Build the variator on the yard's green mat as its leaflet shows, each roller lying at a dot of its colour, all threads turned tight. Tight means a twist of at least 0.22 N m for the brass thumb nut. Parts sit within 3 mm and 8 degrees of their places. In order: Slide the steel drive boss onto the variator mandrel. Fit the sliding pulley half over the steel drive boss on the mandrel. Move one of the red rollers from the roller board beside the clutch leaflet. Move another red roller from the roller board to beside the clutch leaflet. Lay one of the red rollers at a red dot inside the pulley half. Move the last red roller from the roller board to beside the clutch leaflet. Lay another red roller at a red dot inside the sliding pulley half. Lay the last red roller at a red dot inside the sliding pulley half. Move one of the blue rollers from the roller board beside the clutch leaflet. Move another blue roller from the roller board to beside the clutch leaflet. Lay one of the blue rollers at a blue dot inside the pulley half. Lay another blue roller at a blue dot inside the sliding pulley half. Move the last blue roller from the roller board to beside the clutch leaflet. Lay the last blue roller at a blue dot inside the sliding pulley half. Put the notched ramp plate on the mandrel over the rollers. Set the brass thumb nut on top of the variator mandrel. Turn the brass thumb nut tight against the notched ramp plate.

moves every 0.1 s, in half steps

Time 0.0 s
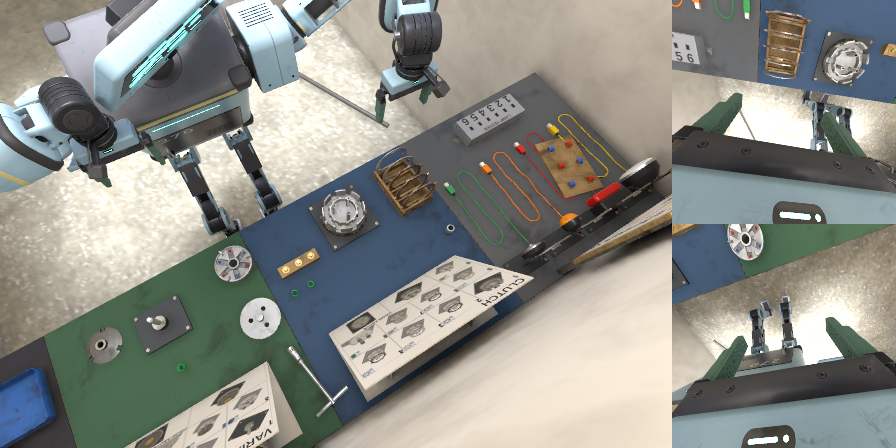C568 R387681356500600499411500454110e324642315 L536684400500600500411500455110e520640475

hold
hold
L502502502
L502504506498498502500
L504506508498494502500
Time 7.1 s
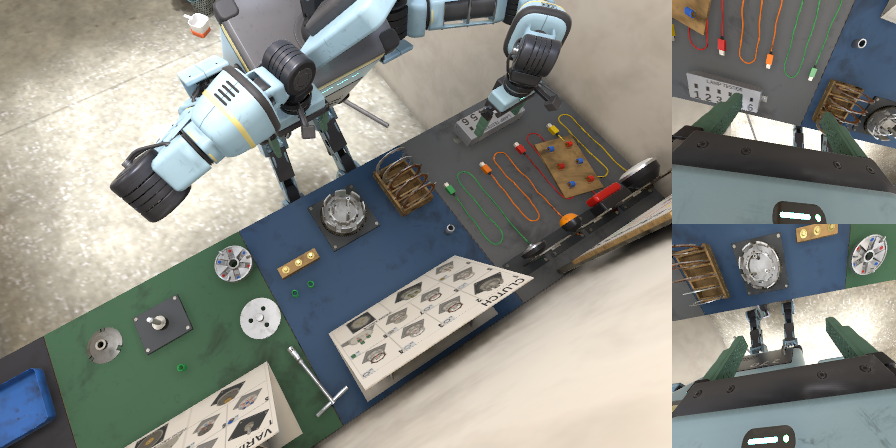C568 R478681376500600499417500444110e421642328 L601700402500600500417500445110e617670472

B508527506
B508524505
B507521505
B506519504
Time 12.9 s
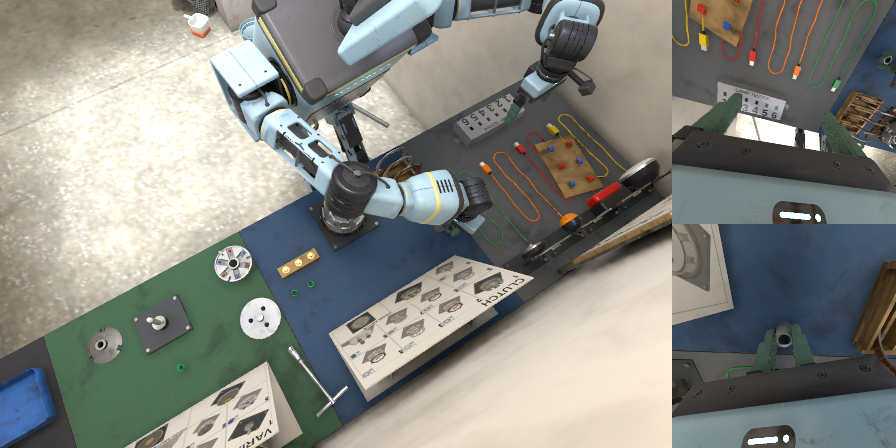C568 R578757351500600500427500568022e505680344 L619699411500600500418500442110e634670482

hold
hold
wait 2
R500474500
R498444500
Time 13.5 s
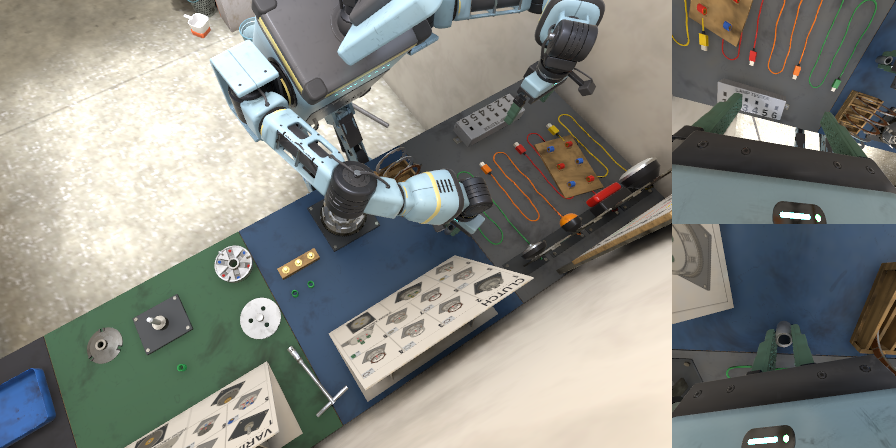C568 R578755351500600500427500568021e504679344 L619700411500600500418500442110e634670482

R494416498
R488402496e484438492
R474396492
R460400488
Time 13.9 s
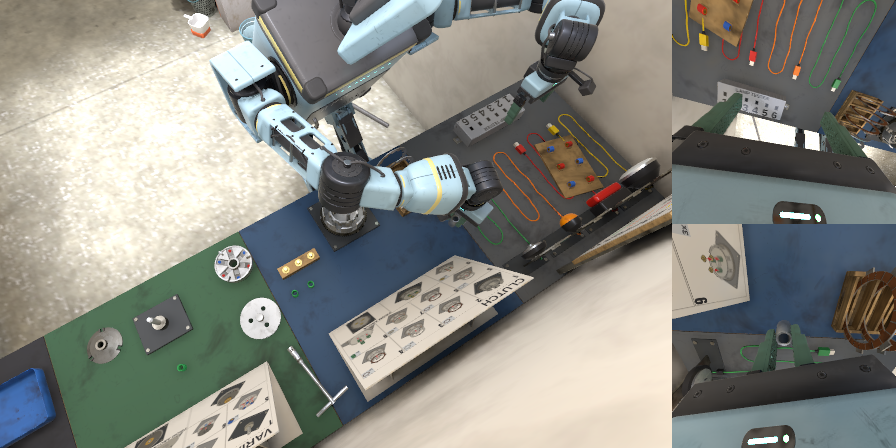C568 R575734350500600500427501568019e500666341 L619699411500600500418500442110e634669482

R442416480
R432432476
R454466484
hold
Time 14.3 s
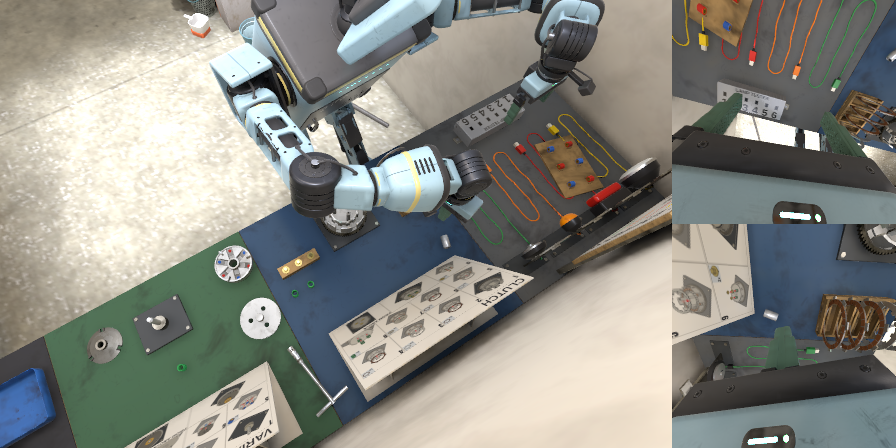C568 R563720346501600500427501568000e487658335 L619699411500600500418500442110e634669482

hold
R502500500500500500540
R498500500500500500540
R498500500500500500540
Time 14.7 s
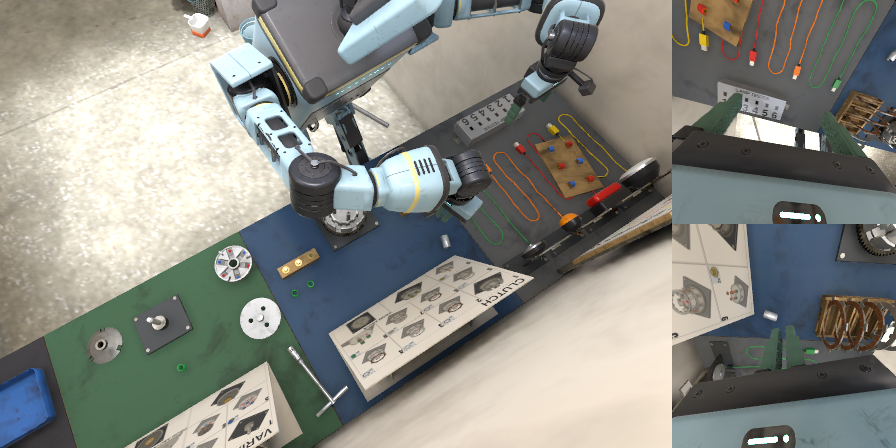C568 R563720346500600500427500568015e487658335 L619699411500600500418500442110e634669482

R500500500500500500533
hold
hold
hold
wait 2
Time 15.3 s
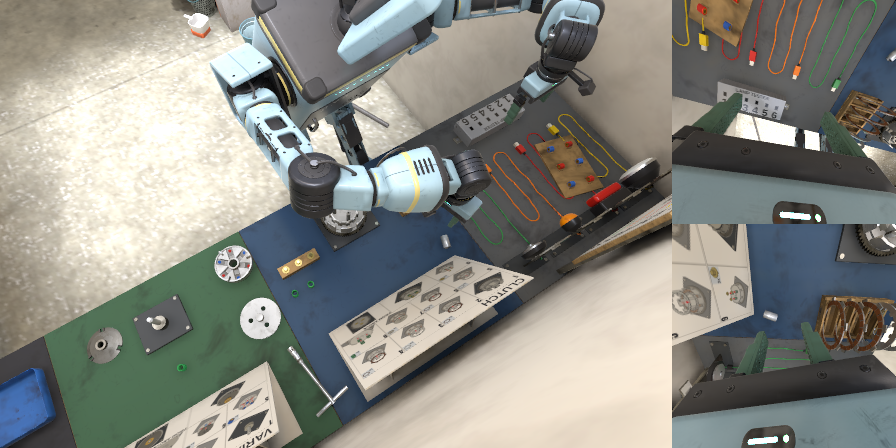C568 R563720346500600500427500568048e487658335 L619699411500600500418500442110e634669482

hold
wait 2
R506510498502484500500
R514522494506468500497
R520530492508456502500
